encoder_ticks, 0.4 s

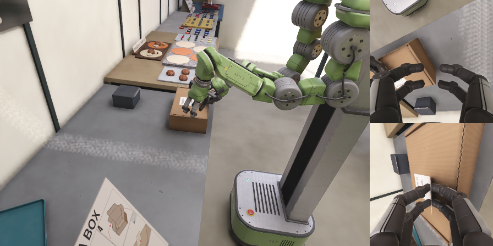R joints -35 -25 39 98 -1 -85 -123, 514 -18 105, 74 2 -67, -67 -2 -74, 0, tips 19 -7 145, 18 5 145, -18 5 145, -18 -6 146. L joints 2 -15 80 50 61 -136 -62, 533 167 146, 14 -17 -98, 43 90 -9, 26, tips 18 21 131, 18 -21 130, -18 -21 131, -18 21 131. Torso joints 690. Base. Camera 490 1027 697, 7 -81 -58, -99 -14 7
1647,1764,2496,3166,2037,1080,653,0,19,-7,145,18,5,145,-18,5,145,-18,-6,146,2066,1877,2959,2619,2747,502,1343,26,18,21,131,18,-21,130,-18,-21,131,-18,21,131,690,0,0,2048

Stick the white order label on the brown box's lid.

1649,1765,2497,3165,2039,1079,652,0,19,5,139,18,-9,138,-18,-12,137,-18,13,136,2013,2005,2928,2473,2734,468,1433,16,18,15,131,18,-16,130,-18,-16,131,-18,16,131,690,0,0,2048
